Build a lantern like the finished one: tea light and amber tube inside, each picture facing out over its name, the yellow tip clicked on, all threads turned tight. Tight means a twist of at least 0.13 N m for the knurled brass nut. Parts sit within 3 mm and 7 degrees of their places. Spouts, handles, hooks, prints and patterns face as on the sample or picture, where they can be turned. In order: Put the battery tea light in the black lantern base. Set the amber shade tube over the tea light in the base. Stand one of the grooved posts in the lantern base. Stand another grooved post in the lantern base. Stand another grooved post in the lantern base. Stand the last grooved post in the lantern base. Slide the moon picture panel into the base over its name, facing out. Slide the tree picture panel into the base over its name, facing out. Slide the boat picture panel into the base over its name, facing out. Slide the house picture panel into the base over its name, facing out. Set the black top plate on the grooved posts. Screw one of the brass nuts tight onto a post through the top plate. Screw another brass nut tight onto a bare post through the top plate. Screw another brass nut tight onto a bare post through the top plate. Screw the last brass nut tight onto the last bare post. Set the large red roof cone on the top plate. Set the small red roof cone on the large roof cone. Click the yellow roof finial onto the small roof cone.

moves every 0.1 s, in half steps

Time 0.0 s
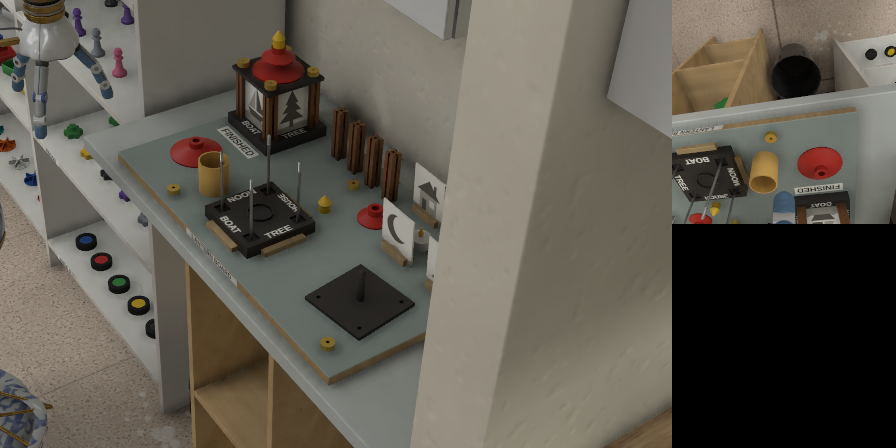C538 R404740622500600500507500600142t500418647i571541647m429541647e322675623

hold
Rt500506500i495497500m505497500
R500498500t500512500i490494500m510494500
Rt500511500i490494500m510494500
Rt500509499i491495499m509495499
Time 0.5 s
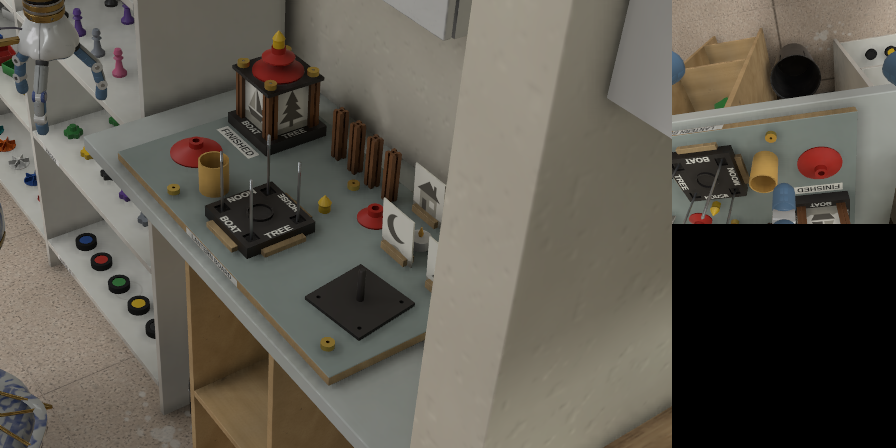C538 R404739622500600500507500600124t500430647i561535647m439535647e322675623

Rt500506500i491495500m509495500
Rt500505500i490495500m510495500
Rt500506500i490494500m510494500
Rt500507500i490494500m510494500
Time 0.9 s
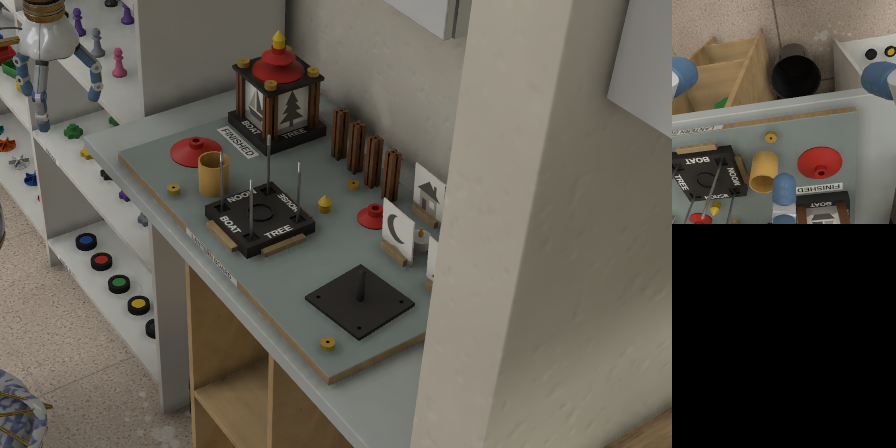C538 R404739622500600500507500600105t500436647i551530647m449530647e322675623

Rt500508500i490494500m510494500
Rt500508500i490494500m510494500
Rt500508500i490494500m510494500
Rt500508500i490494500m510494500
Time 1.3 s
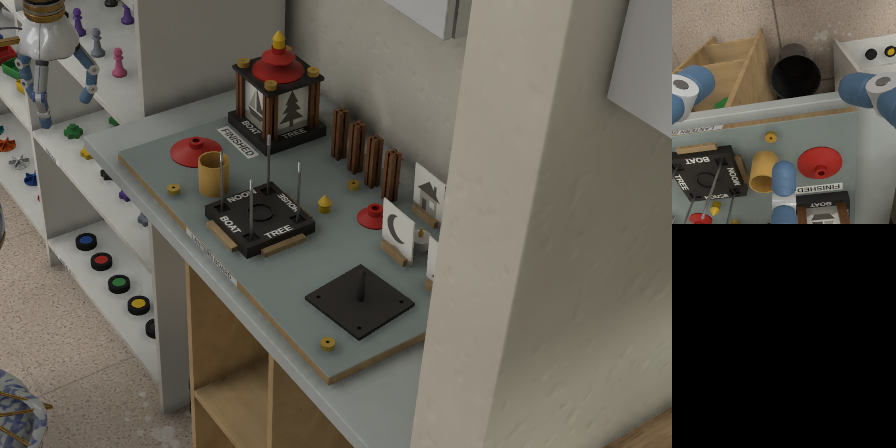C538 R404739622500600500507500600077t500447647i538522647m462522647e322675623

Rt500509500i489494500m511494500
Rt500510500i495497500m505497500
Rt500512500i495497500m505497500
Rt500512500
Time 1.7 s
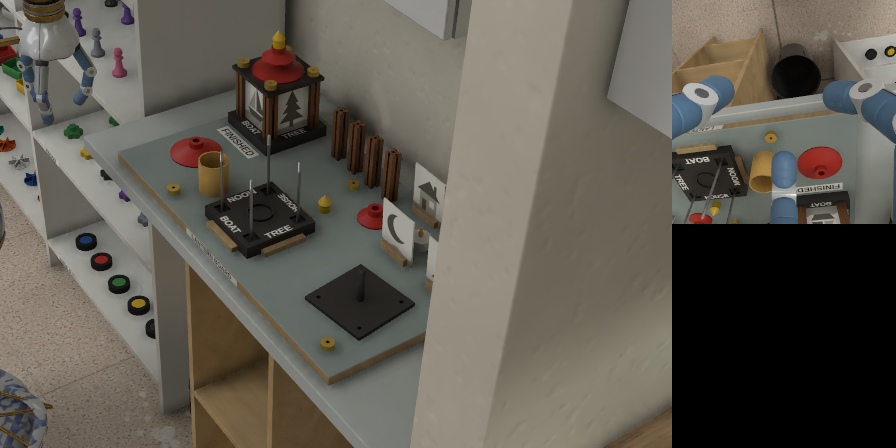C538 R404739622500600500507500600059t500458647i531518647m469518647e322675623

Rt500505499i491495498m509495498
Rt500519494i474485488m526485488
Rt500502499i499499499m501499499
Rt500500501i508504502m492504502
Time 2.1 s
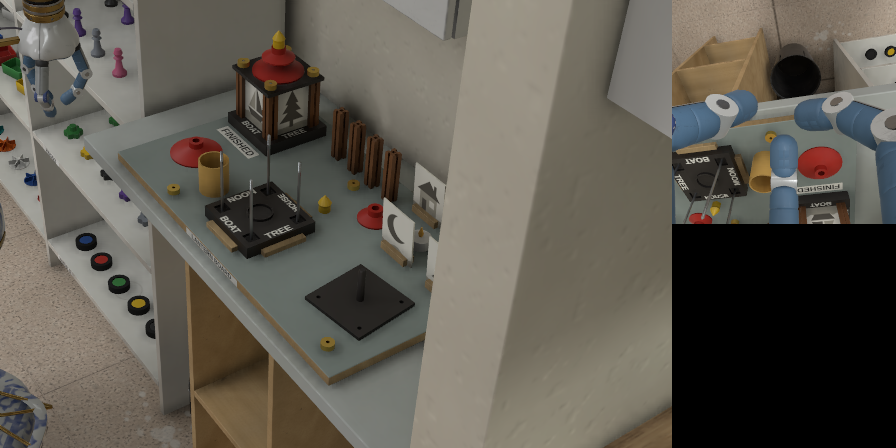C538 R404739622500600500507500600029t500471644i517510643m483510643e322675623

hold
R500498500
hold
hold
hold
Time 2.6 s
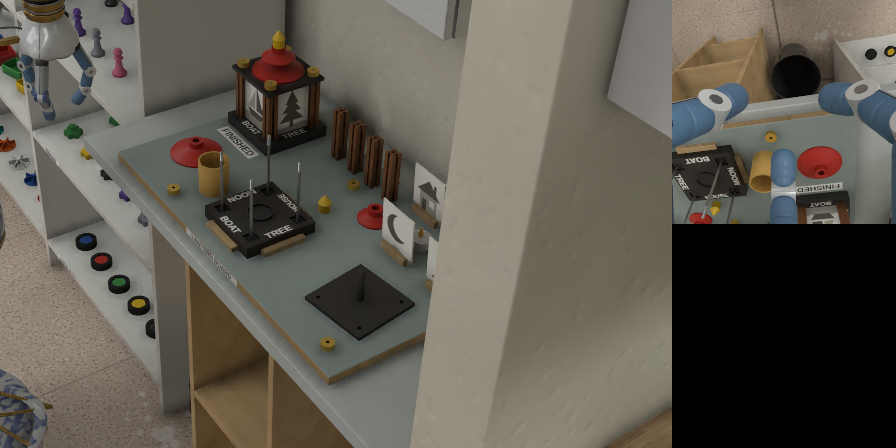C538 R404739622500600500507500600049t500467646i528516646m472516646e322675623

R500494500
R500484500e500484500
R500468500e500466500
R500454500e500454500
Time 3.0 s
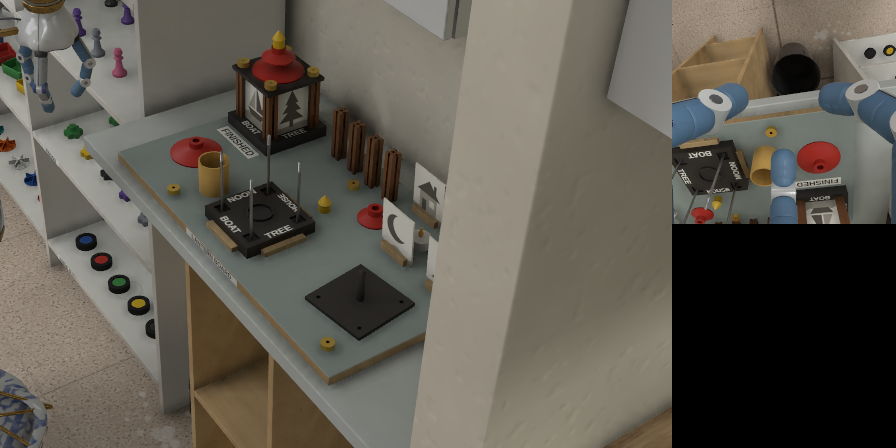C538 R404734622500600500507500600049t500467646i528516646m472516646e322672623

R500444500e500454500
R500446500e500456500
R500454500e500458500
R500460500e500458500
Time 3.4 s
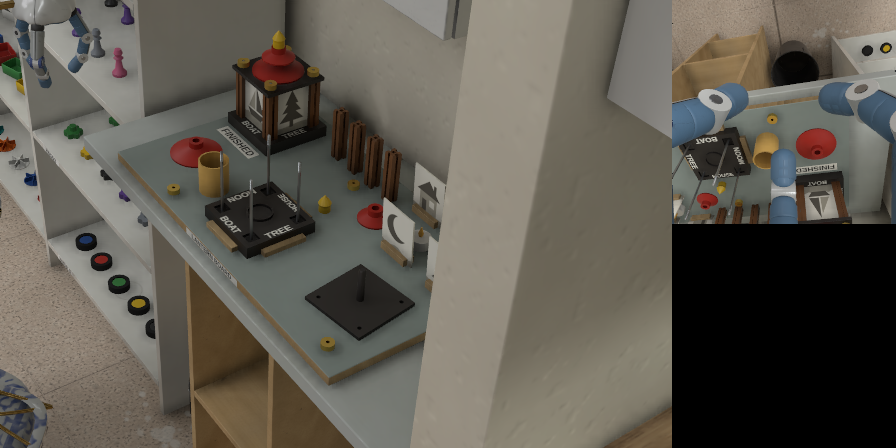C538 R404725622500600500507500600049t500467646i528516646m472516646e322663623

R500460500e500458500
R500458500e500458500
R500458500e500458500
R500462500e500458500
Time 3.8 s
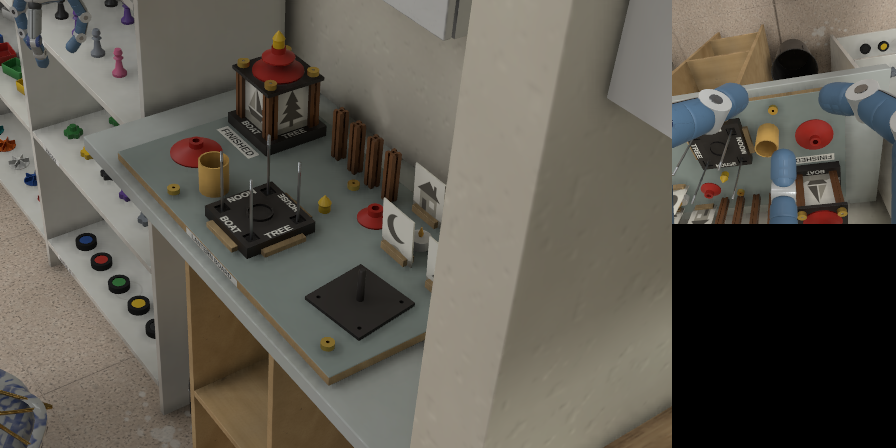C538 R404715622500600500507500600049t500467646i528516646m472516646e322654623

R500472500e500458500
R500486500e500474500
hold
hold
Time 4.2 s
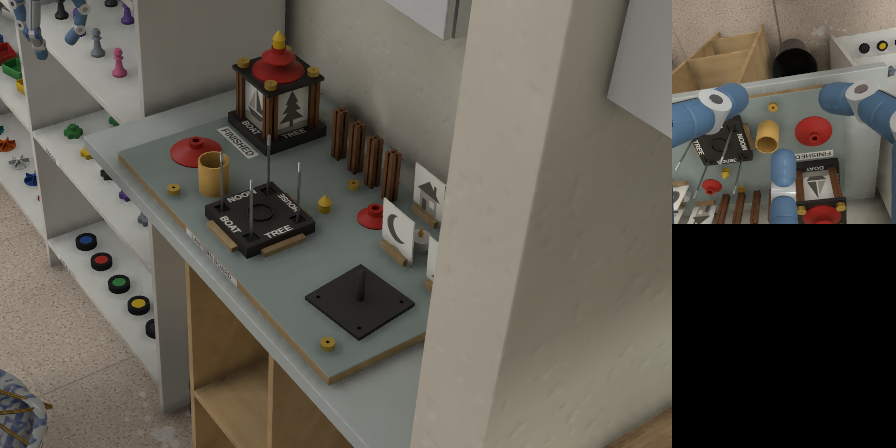C538 R404713622500600500507500600049t500467646i528516646m472516646e322649623

hold
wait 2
B502497503
B506491508
B511484514
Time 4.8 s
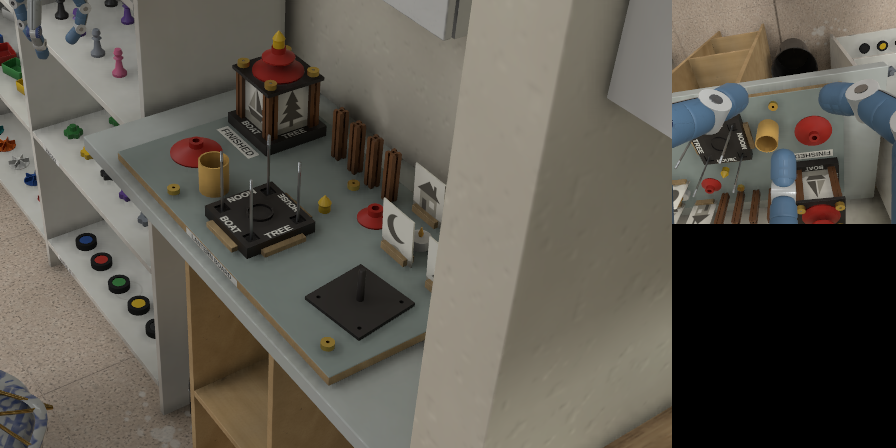C538 R404712622501600500506500600049t500467646i529516646m472516646e323649622

B516478520
B521472527
B526466533
B530460537
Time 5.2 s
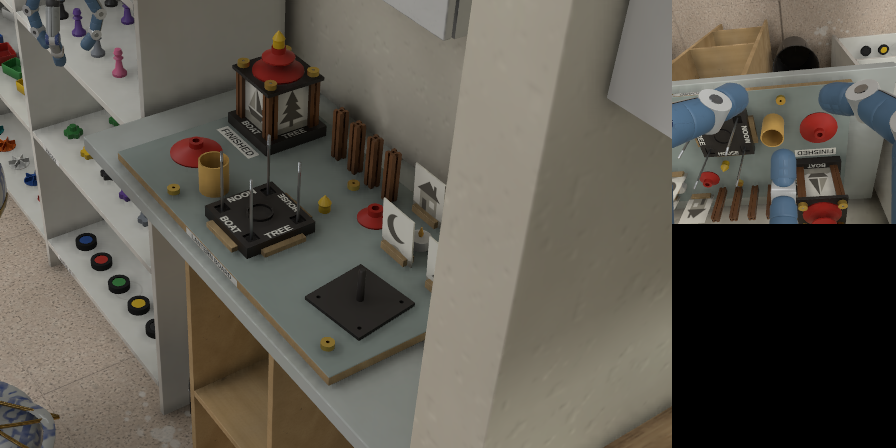C538 R411712618501600500500500600049t500467646i529516646m472516646e331649611

B534455542
B537451546
B540448549
B542445552
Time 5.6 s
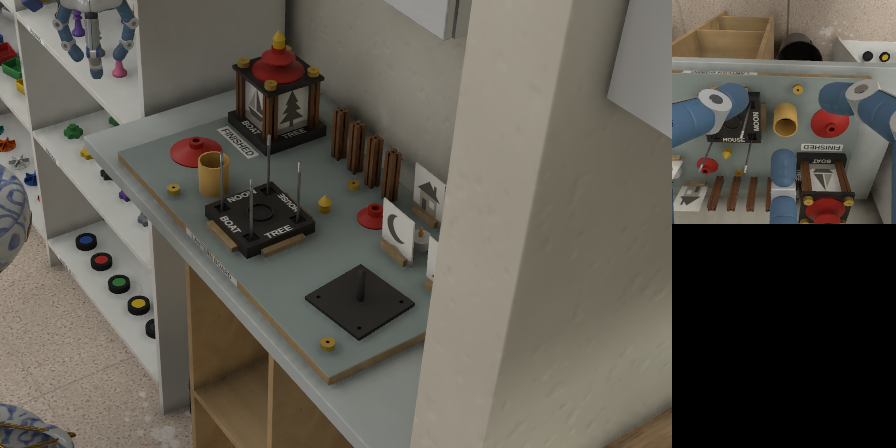C538 R426712609501600500486500599049t500467646i529516646m472516646e346649593

B544443554
B545442555
B546441556
B545442556
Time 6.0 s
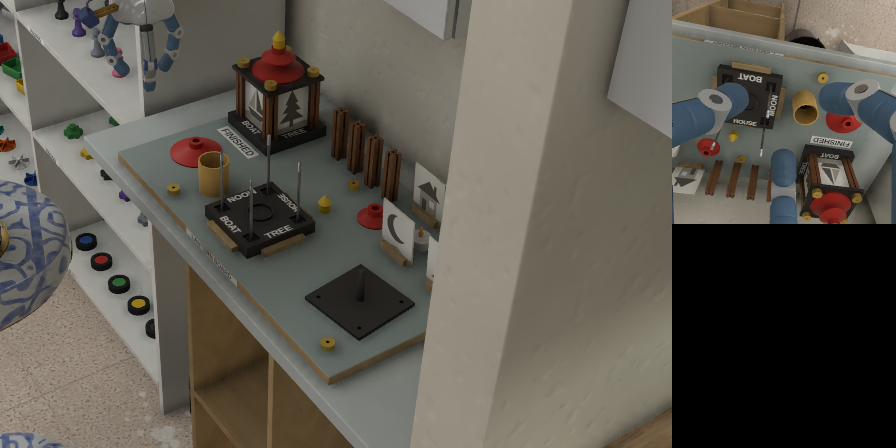C538 R445712602501600500470500595049t500467646i529516646m472516646e369649574

B544443555
B543445552
B541447550
B538450547
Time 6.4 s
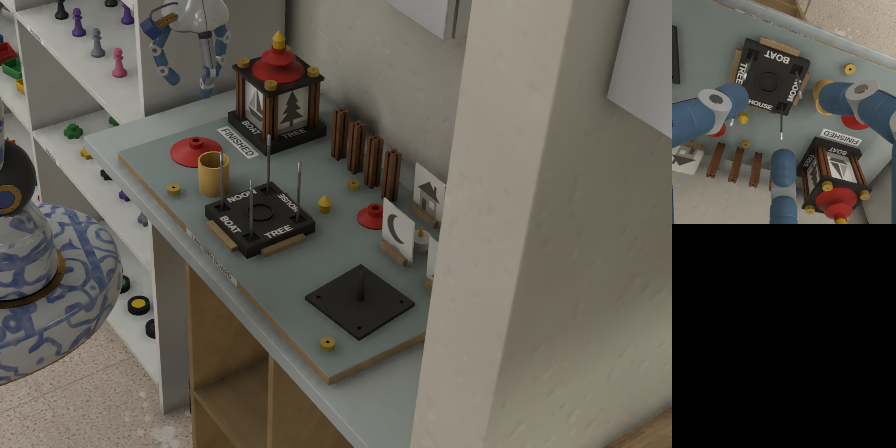C538 R462712599501600500457500591049t500467646i529516646m472516646e393649559

R500498500 B534454543
B531459538
B527464534
B522469529
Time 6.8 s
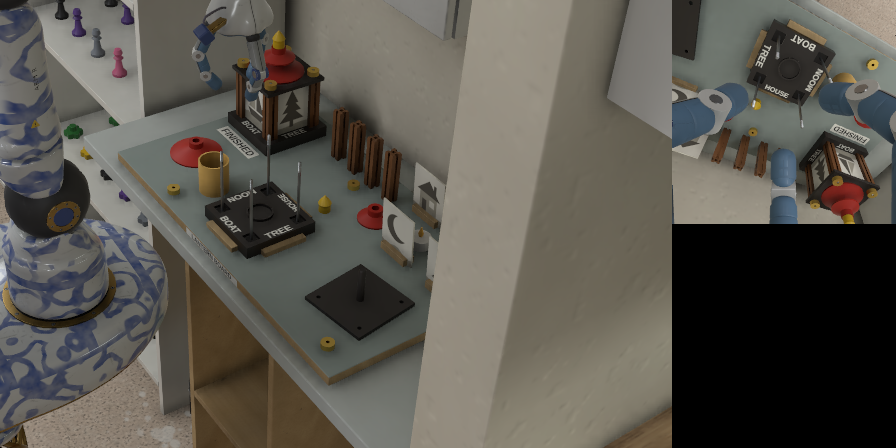C538 R478712598500600500446500584049t500467646i529516646m472516646e412649550

B517475523
B513482516
B508489510
hold
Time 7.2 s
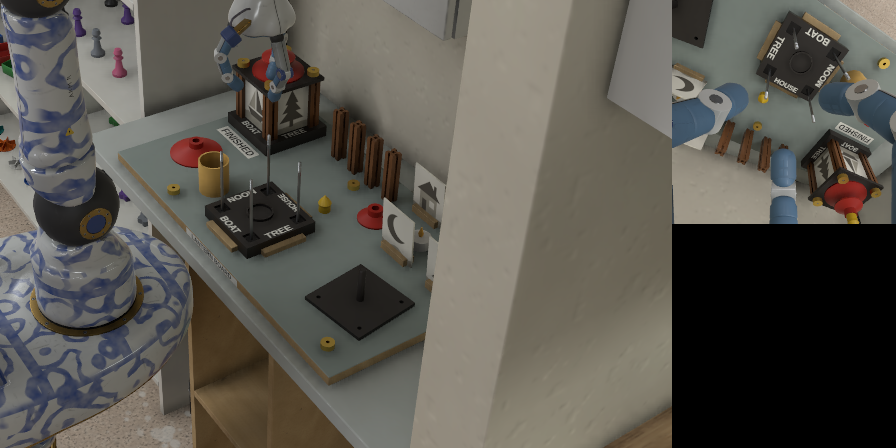C538 R485712598500600500442500581049t500467646i529516646m472516646e421649547

hold
hold
hold
hold
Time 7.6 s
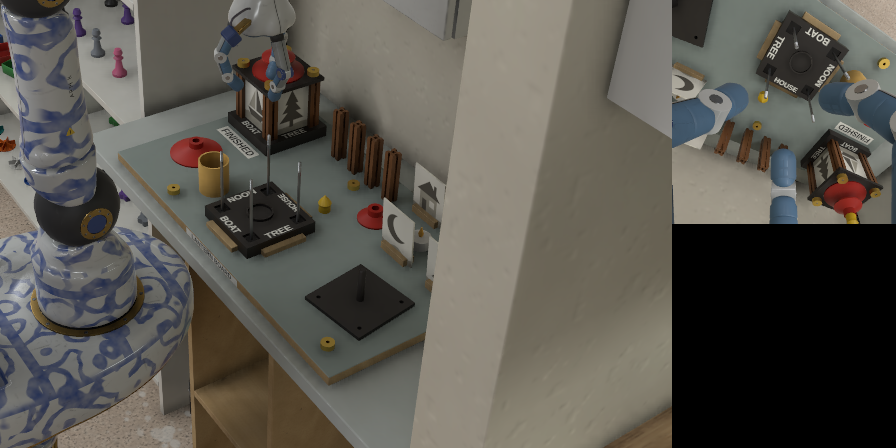C538 R485712598501600500441500581049t500467646i529516646m472516646e421649547

hold
R502500501
R513504502500502500500t500506500i495498500m505498500
R527512503500504500500t500511500i490495500m510495500
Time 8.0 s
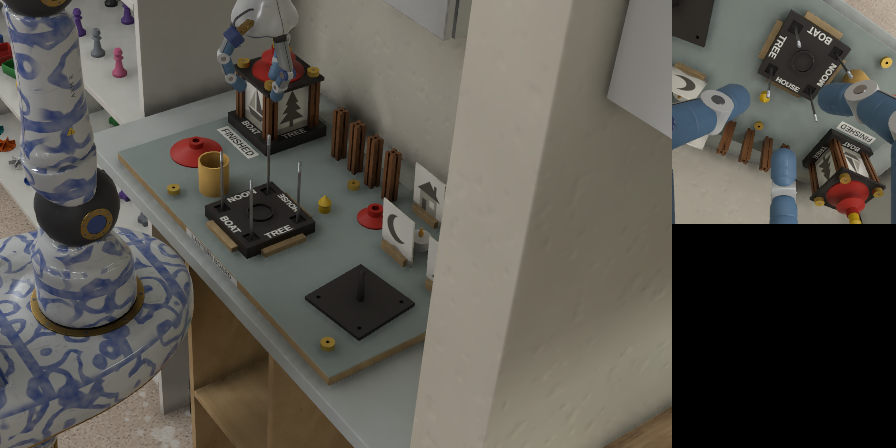C538 R486713599500600500442500582045t500470646i527515646m473515646e422649548

R552528505503508499500t500512500i490495500m510495500
R574546508504512498500t500511500i490494500m510494500
R593564511506518499500t500510496i487492494m513492494
R604574513507522497500t500501500i499499500m501499500
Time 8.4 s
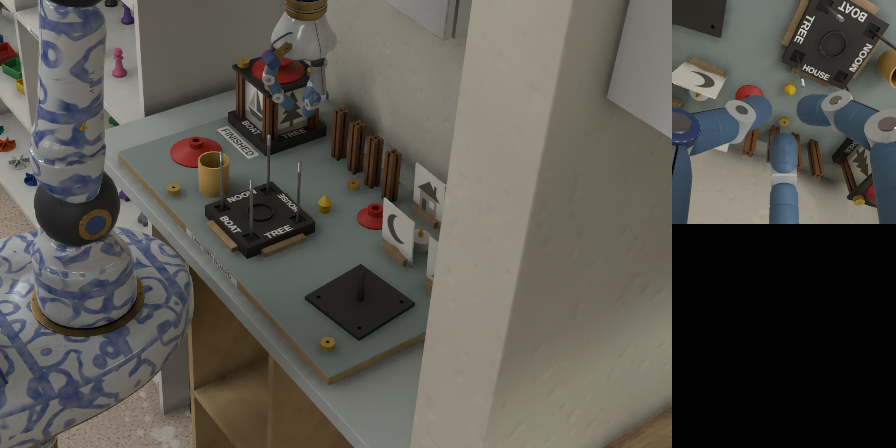C538 R499721600501600502449499586019t500483646i515509646m485509646e432649554

R608580511508528495500t500502499i498499499m502499499
R605582511508530495500t500516493i482490489m518489489
R605584511509530497500t500499502i501501502m499501502
R602588512509530497500t500506498i491495496m509495496
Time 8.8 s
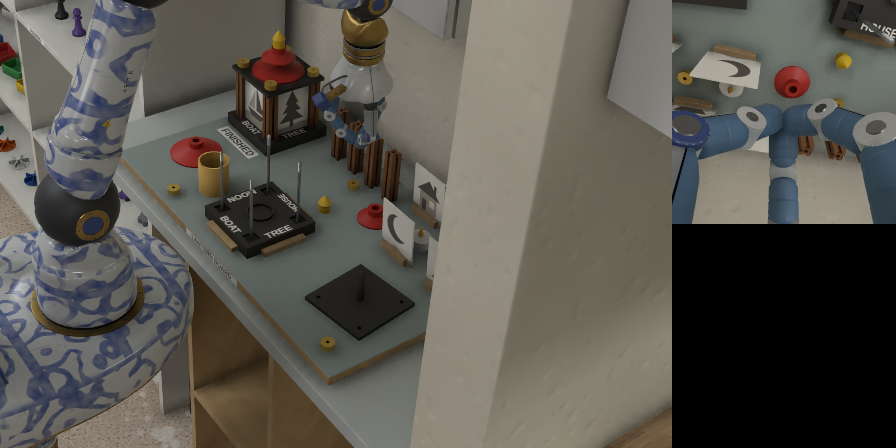C538 R524741604503600507469494595004t500489644i508505643m492504643e450653564

R600592511509530497500t500492504i508505505m492505505
R596594510509528497500
R590598509508524498500
R580598509507520497500
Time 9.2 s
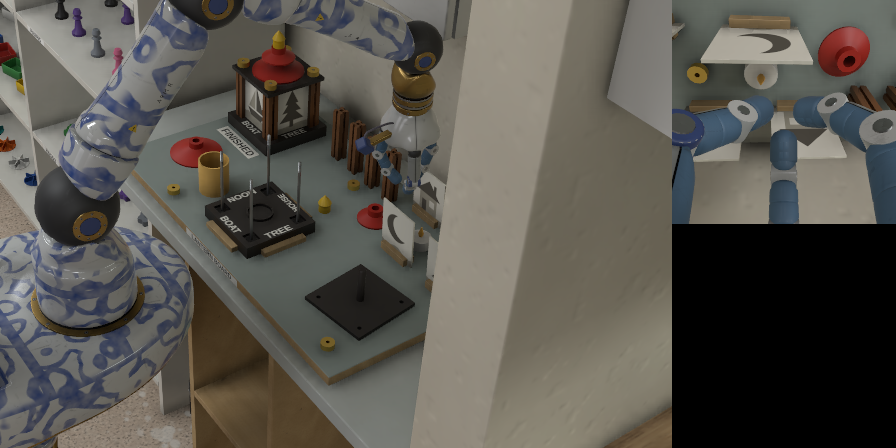C538 R541758606505599511485490598015t500484646i513508646m487508646e468663572

R558590507504512498500
R536576504504506498500
R518556502
R506536502
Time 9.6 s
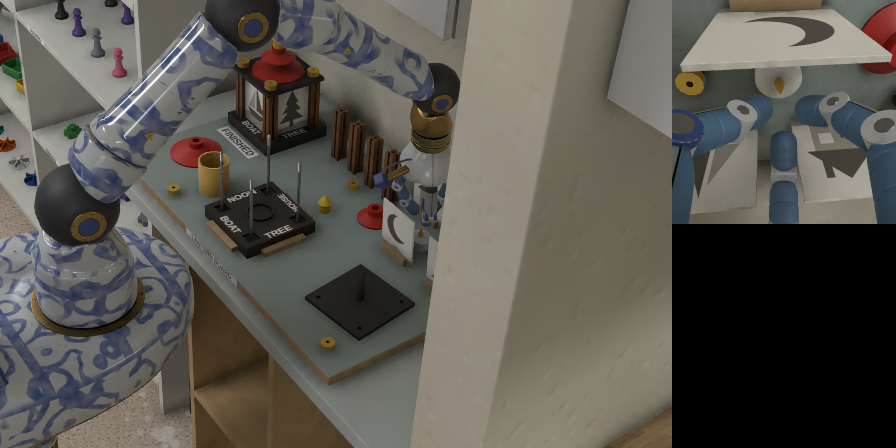C538 R550775607506599513491488599017t500483647i514508646m486508646e479672575

R500516500
hold
hold
R498506499
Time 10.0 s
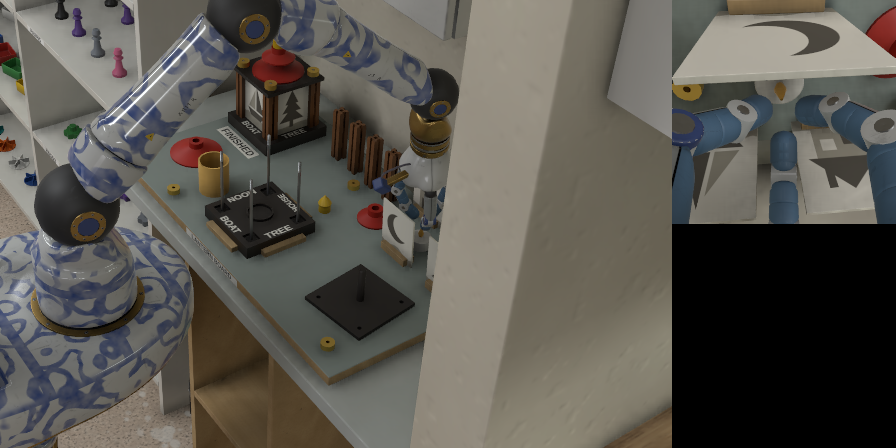C538 R550776607506599513491488599017t500483647i514508646m486508646e480673575

R498516499498500499500
R498526499
R498532499
R500528500500502500500
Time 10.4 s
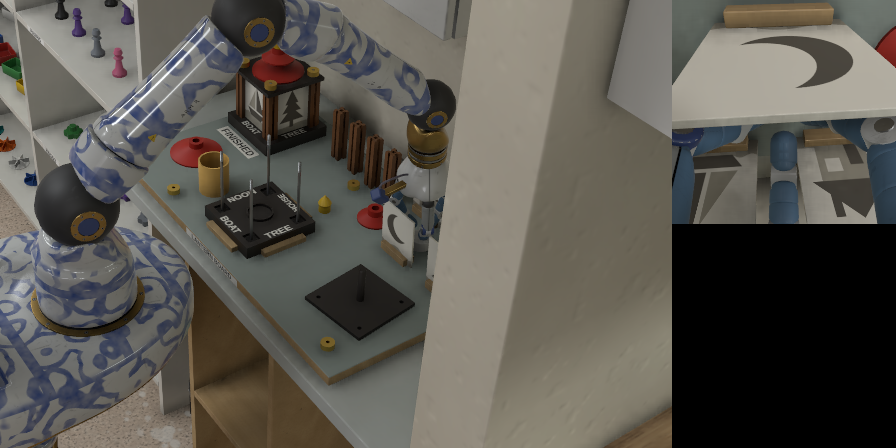C538 R549782607507599512491488599017t500483647i514508646m486508646e481675576

R500518500
R500508500
hold
R500504500
Rt500498501
hold
Rt500500501i499499500m502499500
Rt500503501i497498500m504498500
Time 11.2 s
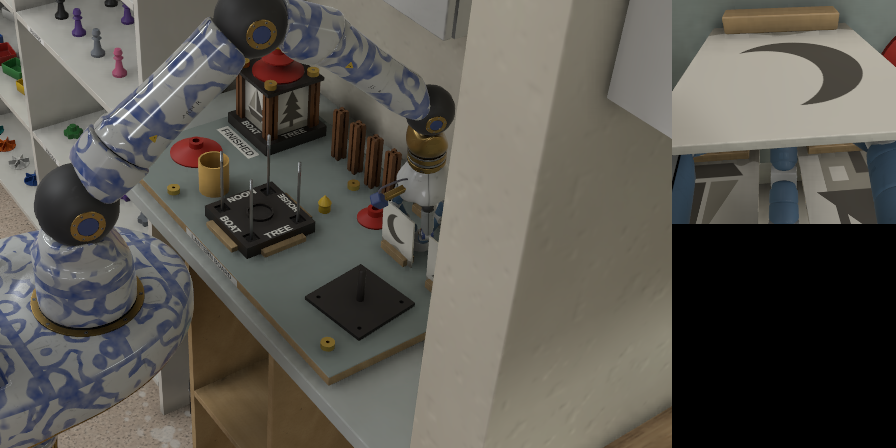C538 R549783606507599512492489599015t500485646i514508646m486508646e482675576

Rt500503501
Rt500504500i496498500m504498500
Rt500504500i496498500m504498500
Rt500503501i496498500m504498500
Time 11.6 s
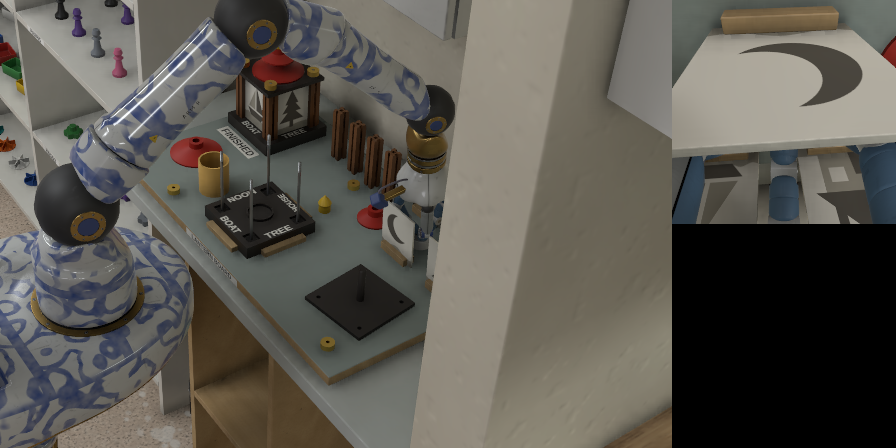C538 R549783607507599512492489599006t500491646i511506647m490506647e482676576

Rt500503501i501500500m500501500
Rt500503501m500501500
Rt500500499i497498499m504498499
Rt500502498i492495496m508495496
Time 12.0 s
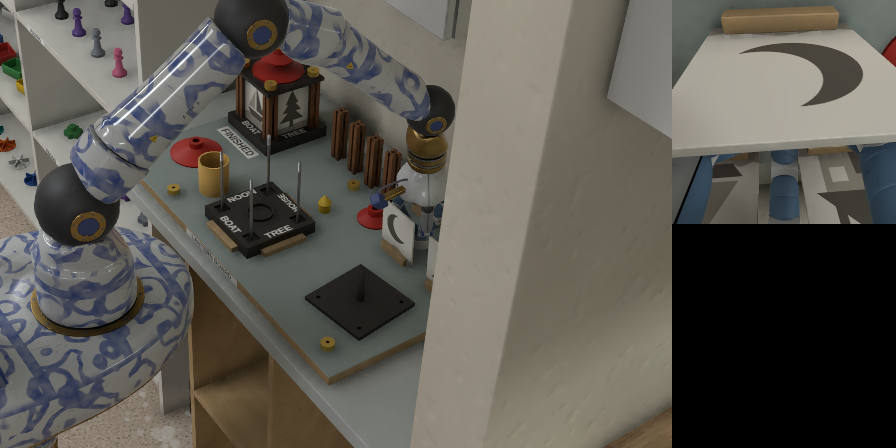C538 R549783607507599512492488599004t500494646i511506647m490506647e482676576

Rt500503497i489494495m511493494
R500496500m510495495
R500486500t500504498i491497496
R500460500m509497495
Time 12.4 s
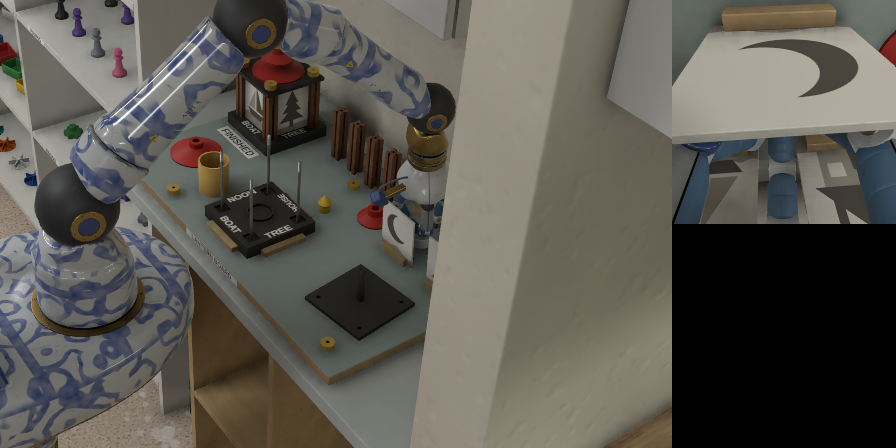C538 R549781607507599512492488599001t500494645i510504646m491504647e481675576

R498434499
R488408492499504502500
R475394486499510502500
R452392478499516502500
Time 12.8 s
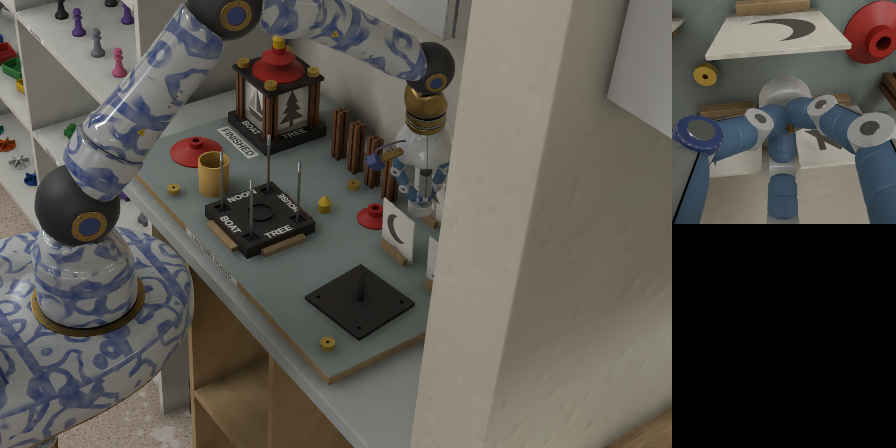C538 R546762605507599512497488599001t500494645i510504646m491504646e474668573

R429398473499520502500
R410410472497524501500
R400422478497526501500
R391434488499528502500
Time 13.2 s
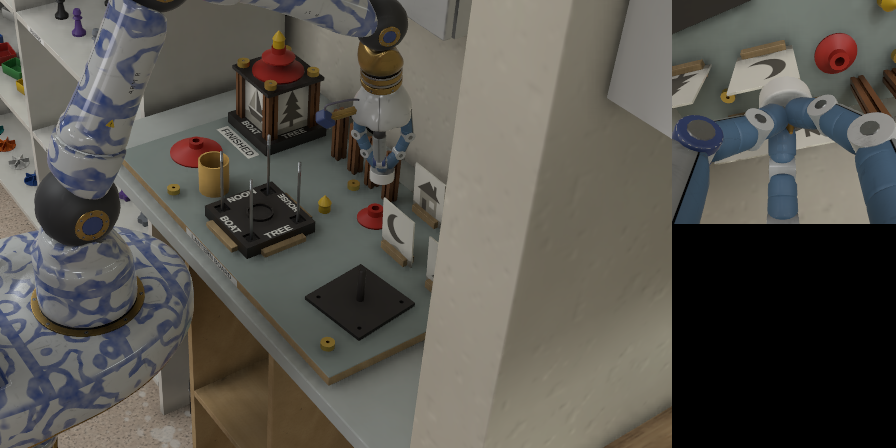C538 R528744599510599510514489598001t500494645i510504646m491504646e454655566

R383446500499528502500
R378464515499528502500
R376480529498530503500
R382504545498528503500
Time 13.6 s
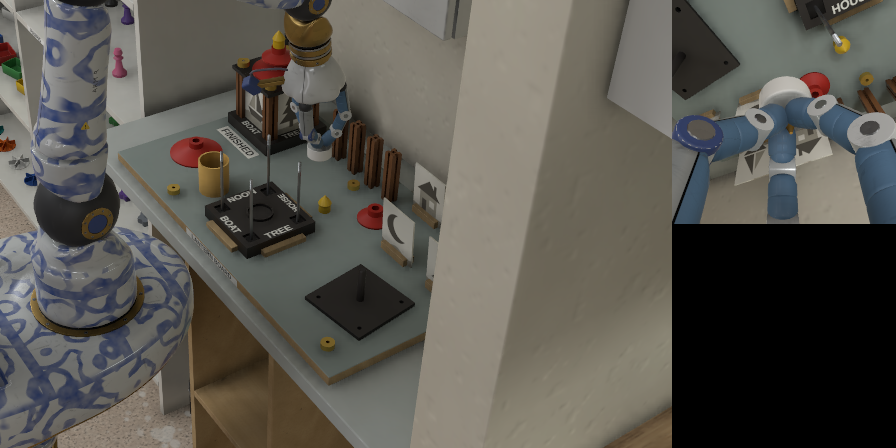C538 R503738603512599508534488593001t500494645i510504646m491504646e434649556

R391528557499526502500
R409558562502524501500
R428582558502520501500
R455604543501514503500
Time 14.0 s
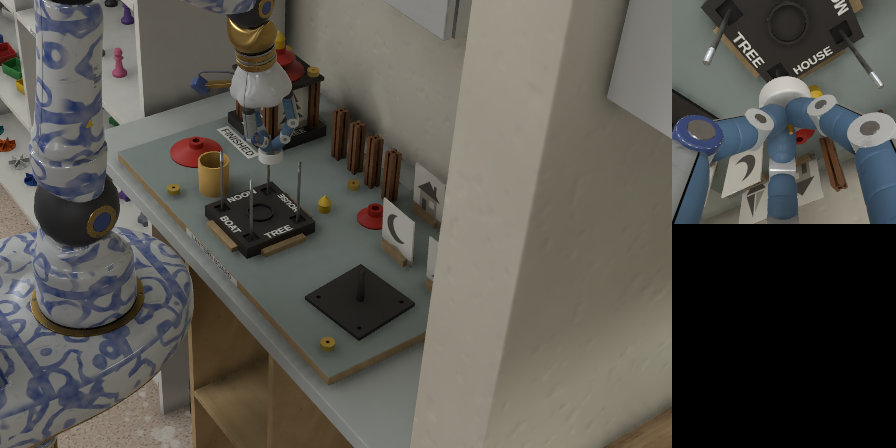C538 R487748613513599507547488587001t500494645i510504646m491504646e430649556

R475612527501508503500
R490602512
R495582504
R500556500
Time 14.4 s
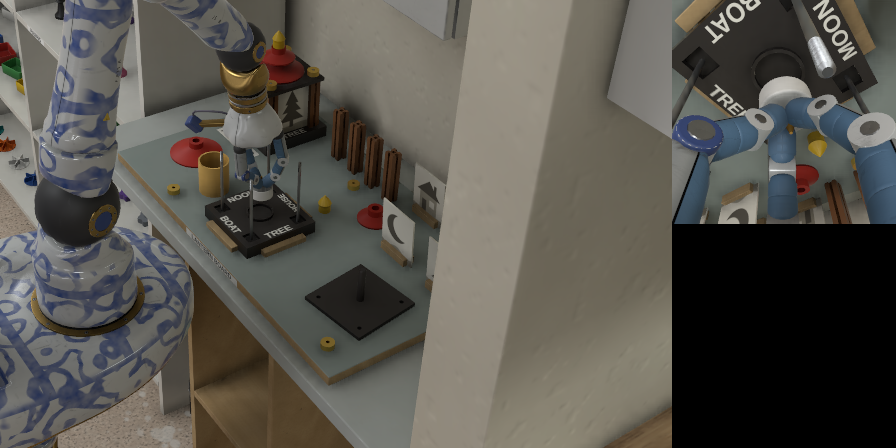C538 R483769617512599506550489586001t500494645i510504646m491504646e439651566

R500534500
R500516500i490498495m509498496
hold
hold
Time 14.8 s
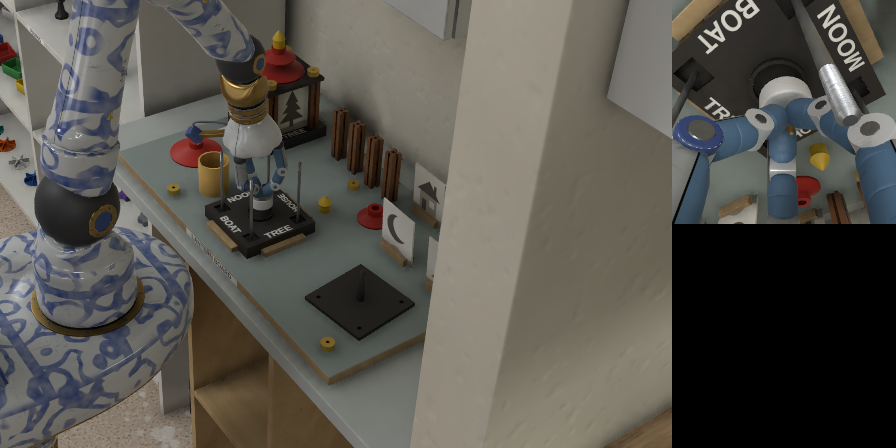C538 R483774617512599506550488586001t500494645i510504646m491504647e441652569

hold
R499500497
R501502496503500499500
R499504494504500501500
R499506494i490497495
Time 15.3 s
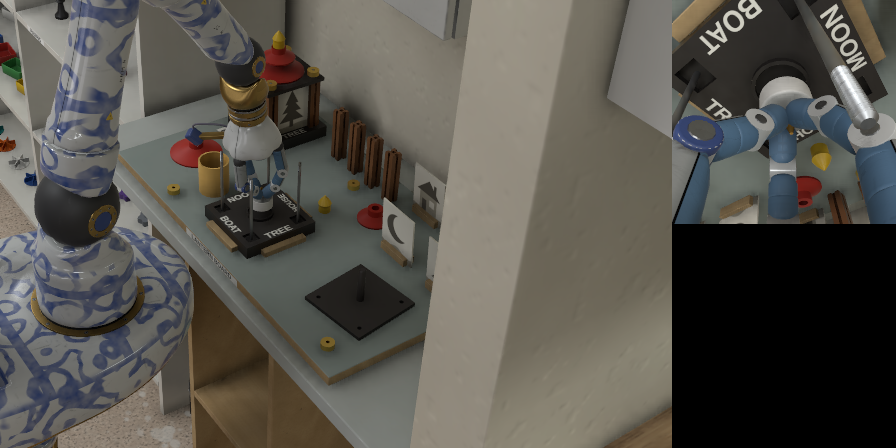C538 R483774616512599508550487585001t500494645i509504646m491504647e441652568

R498510496503500502500
R499510497
R501510498
R500510500
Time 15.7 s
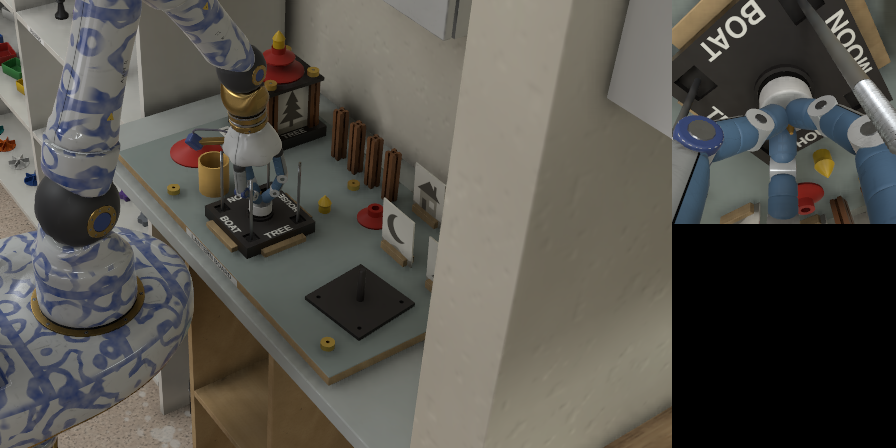C538 R483776616511599509550486585001t500494645i509504646m491504647e442652569

R500510500
R500508500
hold
R500502500
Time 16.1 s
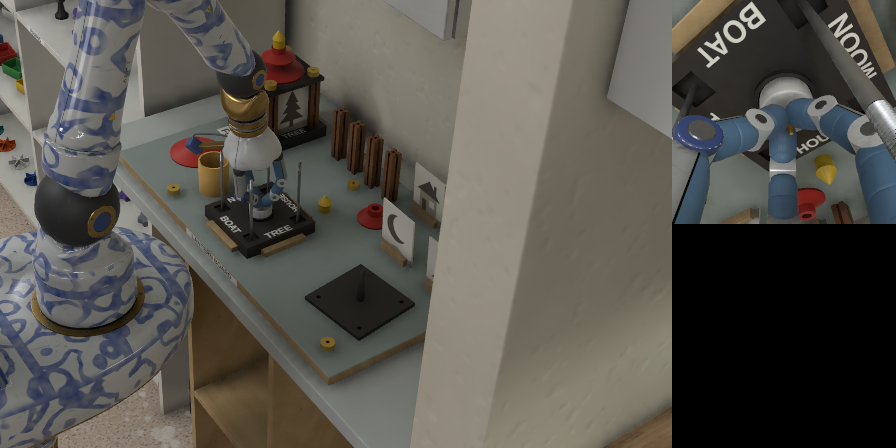C538 R483778616511599509550486585001t500494645i509504646m491504647e443653570

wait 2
Rt500502499i492498496m507498497
Rt500501500i497499499m503499499
Rt500499500i501500500m499500500
Rt500499500i501501500m499501500
Rt500498500i502501500m498501500
Rt500497500i502501500m498501500
Rt500493500i505504500m495503500
Rt500486501i511508500m491506500
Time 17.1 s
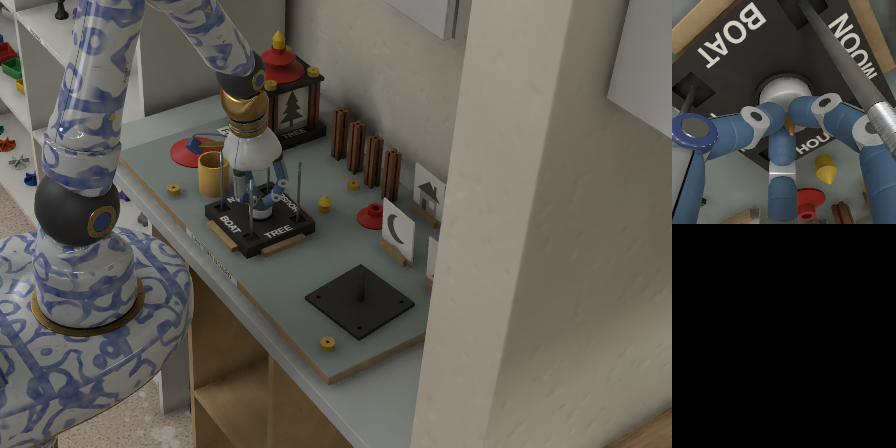C538 R483778616511599509550486585008t500491645i512506646m487506647e443653570

Rt500478501i517511500m488508500
Rt500471501i516510500m486509500
Rt500474500i512507500m487508499
Rt500490500i506504500
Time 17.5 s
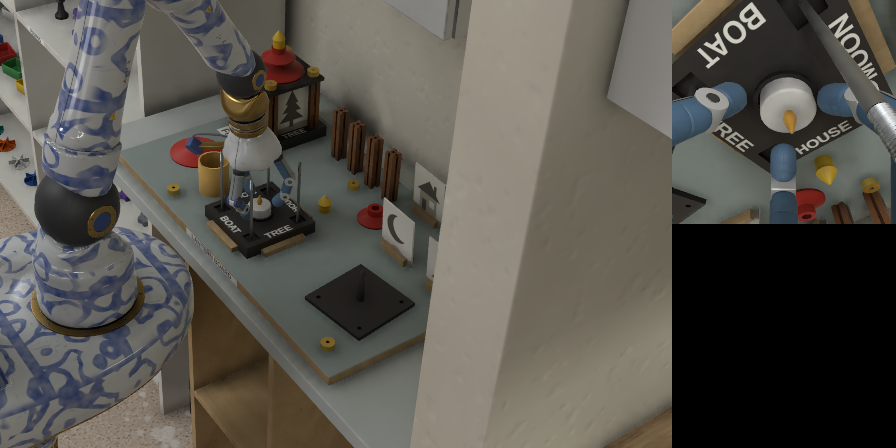C538 R483778616511599509550486585052t500462646i529517646m473515647e443653570

Rt500501501m495503500
Rt500505501
Rm498502500
hold
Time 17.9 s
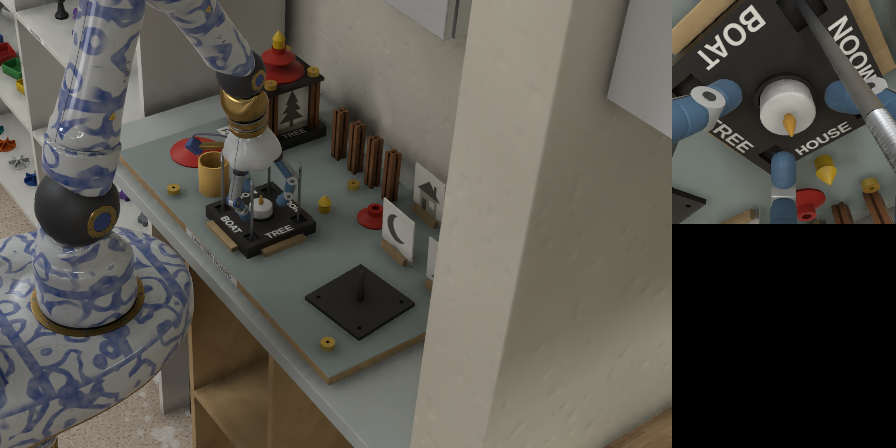C538 R483778616511599509550486585057t500463647i532518646m469518647e443653570

R500498500
R500490500
R500480500
R500460500
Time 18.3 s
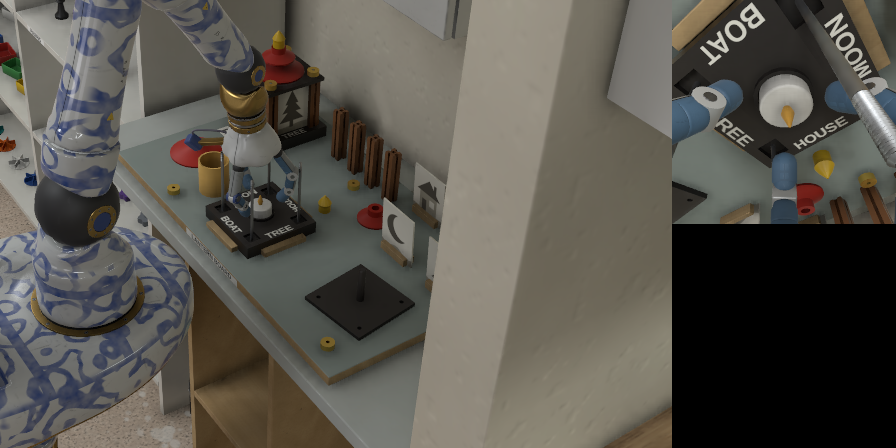C538 R483775616511599509550486585057t500463647i532518646m469519646e442652569

R501440498
R501420498m499500501
R499408502
R487408516499500502500m500499500
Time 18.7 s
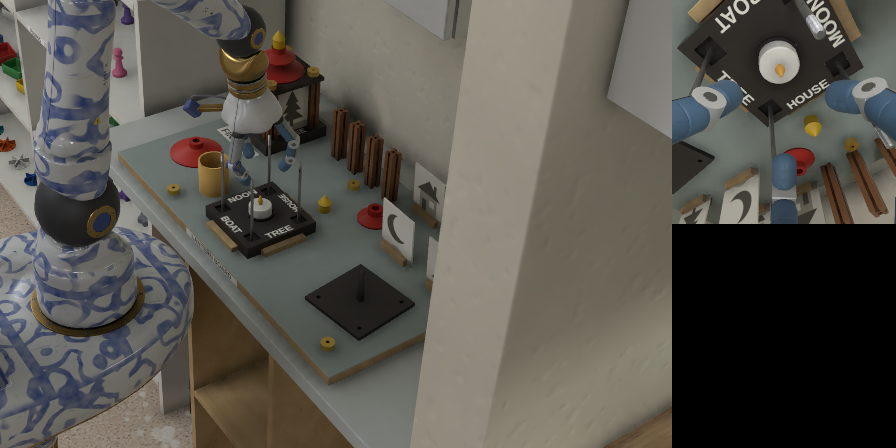C538 R482758616512599510551486585058t500463647i532518646m467519647e434650560

R473420535499500504500
R451454564499502509500
R432492585500502512500
R427536589500502512500
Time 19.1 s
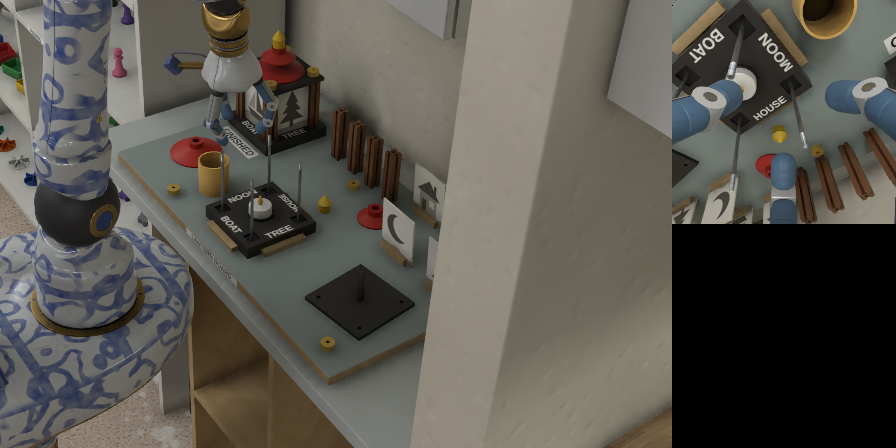C538 R473750627507599509552489585057t500463647i532518646m468518647e432649560

R435566582501502510500
R454582556502500508500
R474580533501500506500
R488562511
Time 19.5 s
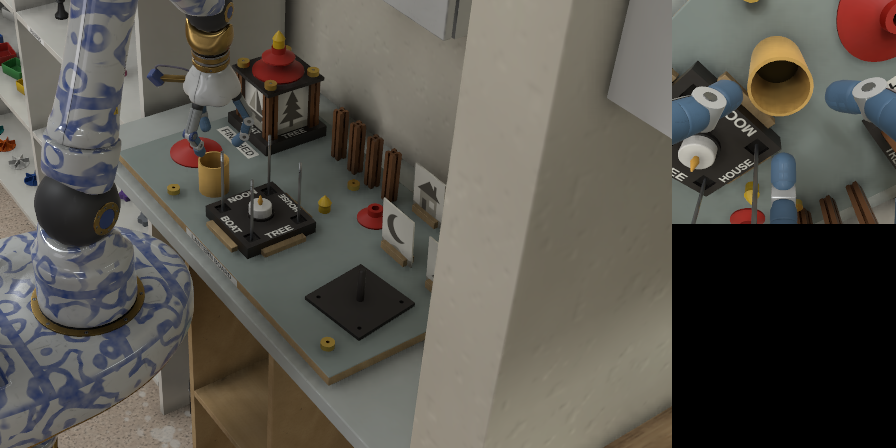C538 R463767640502600508553492584057t500463647i532518646m468518646e439653574

R496540502
R500518500
R500506500
hold
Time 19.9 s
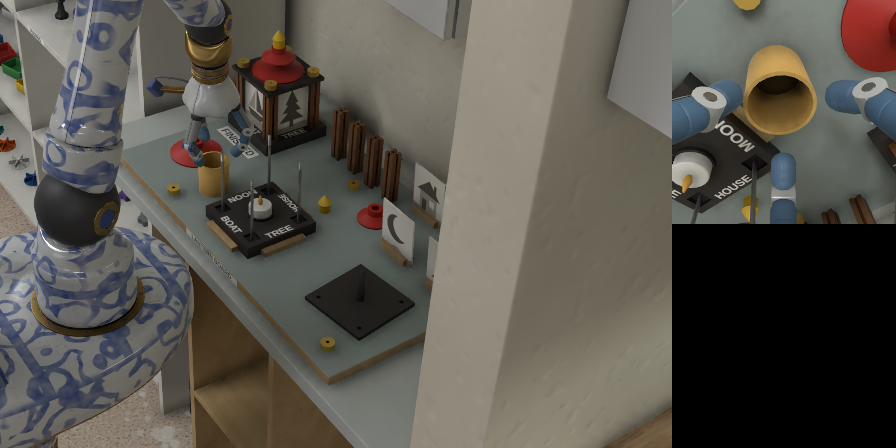C538 R462770640501600509553492584057t500463647i532518646m468518646e441654577

hold
R500514500
R500528500500498500500
R501534498
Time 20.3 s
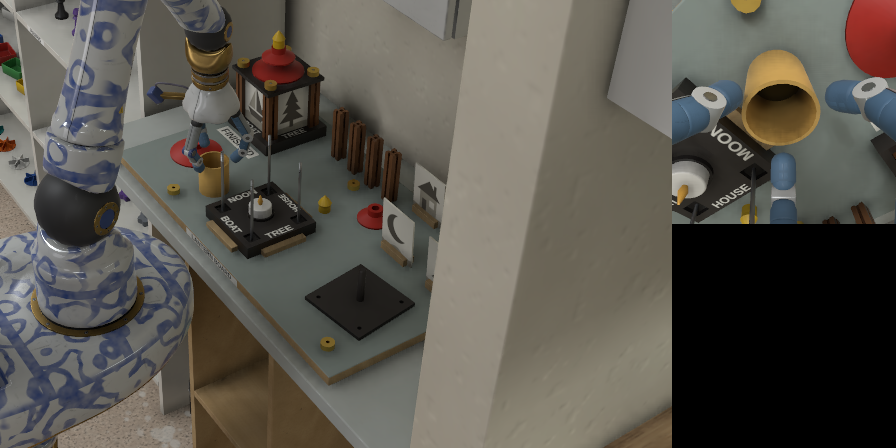C538 R462774640501600509553492585057t500463647i532518646m468518646e442655579

R501528498
R501518498
hold
R500500500
hold
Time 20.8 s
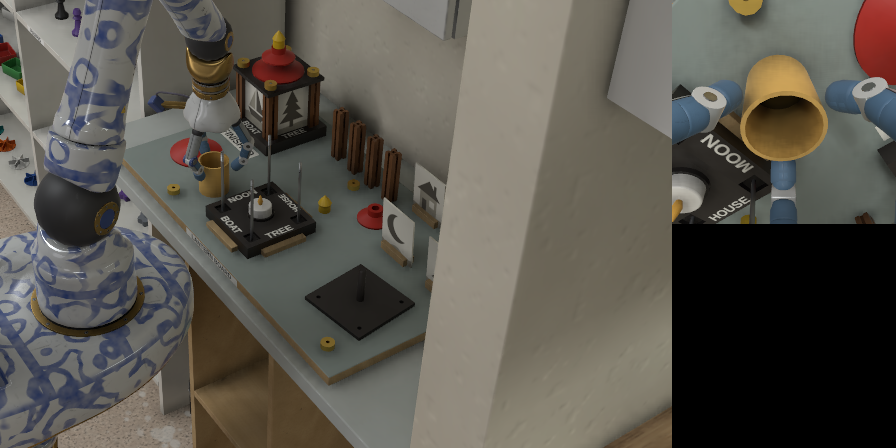C538 R463777640501600509552492585057t500463647i532518646m468518646e443656581

Rt500503500i498499500m502499500
Rt500505500i496498500m504498500
Rt500505500m504498500
Rt500505500i496498500m504498500
Rt500501500i496498500m501500500
